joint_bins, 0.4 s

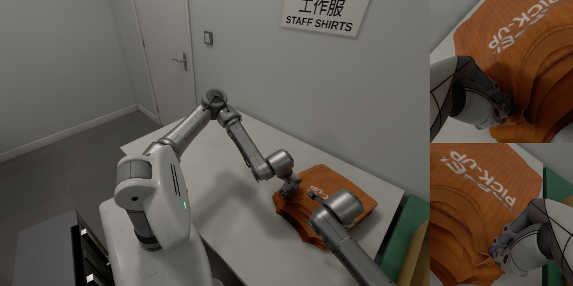R joints 64 53 -59 127 56 -94 82, 588 -137 74, -17 0 -98, 98 0 -17, 0, tips 19 51 131, 27 55 136, 6 43 132, -11 51 131. L joints 97 49 -99 124 62 -69 102, 588 61 56, -18 1 -98, -98 1 18, 0, tips 19 -52 132, 27 -57 137, 6 -43 131, -11 -51 132. Torso joints 591. Base. Camera 52 -257 792, 40 67 -63, 85 -53 -2

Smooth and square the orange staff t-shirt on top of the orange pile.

126 127 126 127 125 130 128 0 128 128 128 128 128 128 128 128 128 128 128 128 127 128 128 128 127 128 128 1 128 128 128 128 128 128 128 128 128 128 128 128 128 128 128 128
